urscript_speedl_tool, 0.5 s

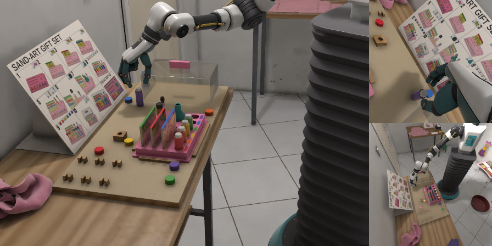R -181 595 1375, 0 100 0, -96 0 -27, 37, tips 15 21 124, 24 73 126, 7 73 126, -10 40 66, -21 39 59. Base. Camera 1541, -2 48 88, 100 5 0

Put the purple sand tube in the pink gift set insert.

speedl(in_tool([-0.002, 0.001, 0.055, 0.00, 0.00, 0.00]), a=5)
rq_move(193)
set_thumb([0.000, 0.013, -0.001])
set_index([0.000, -0.013, 0.000])
set_middle([0.000, -0.014, 0.000])
set_ring([-0.002, 0.000, 0.000])
set_little([0.000, 0.000, 0.000])
set_base([0.000, 0.000, 0.000])
